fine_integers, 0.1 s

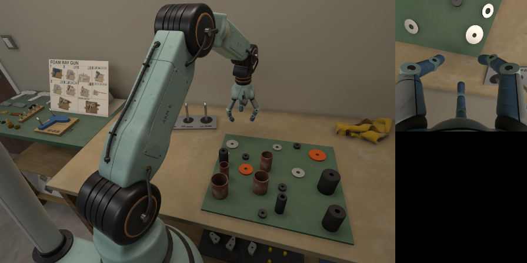R 561 -153 132, 0 0 -100, 30 95 0, 73, tips 0 -44 147, 38 23 147, -39 23 147. Base. Camera -204 -253 664, 73 29 -62, 30 -95 -9
56118,-15259,13246,4806,31014,0,7322,0,-4427,14684,3845,2256,14680,-3894,2253,14692,0,0,0

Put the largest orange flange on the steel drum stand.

55114,-20592,12846,4815,31009,-85,7358,0,-4382,14683,3938,2286,14676,-3916,2254,14690,-6,-21,0
